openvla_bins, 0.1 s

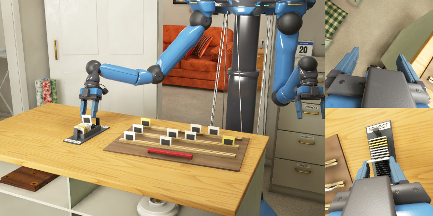R -339 33 1700, -9 98 -16, -90 -1 44, 49. L 621 33 1543, 1 98 -19, -100 0 -5, 94. Base. Camera 629, 1 -96 -30

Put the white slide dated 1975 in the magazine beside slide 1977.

127 133 130 128 128 128 120 128 128 128 128 128 128 255 128 128 128
